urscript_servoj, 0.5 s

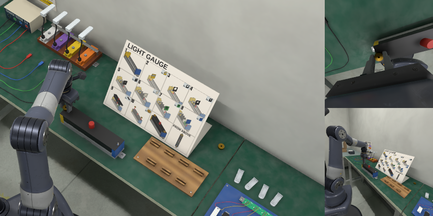R joints -51 17 83 0 79 29, 318 313 87, 1 0 -100, 38 -93 0, 24. Torso joints 309. Base. Camera -32 -671 1536, 38 45 -81, 84 -54 9
servoj([-0.8822, 0.2993, 1.4537, -0.0047, 1.3833, 0.4978])
rq_move(198)
set_torso([0.309])
set_base([0.000, 0.000, 0.0000])

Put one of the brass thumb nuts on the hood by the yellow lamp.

servoj([-0.8776, 0.3001, 1.4547, 0.0009, 1.3817, 1.5390])
rq_move(255)
